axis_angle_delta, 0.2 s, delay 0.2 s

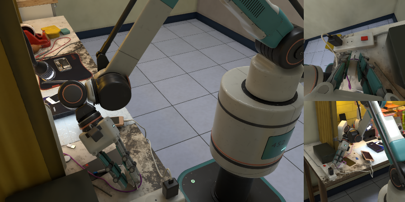R 115 -571 55, 65 30 -70, -14 -86 -49, 24. Camera 542 -707 629, -72 35 -60, 44 90 0

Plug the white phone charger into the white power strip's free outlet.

position: 0.2 0.1 -0.4; rotation: 0.85 -0.15 0.51 0.7; gripper: 3.9
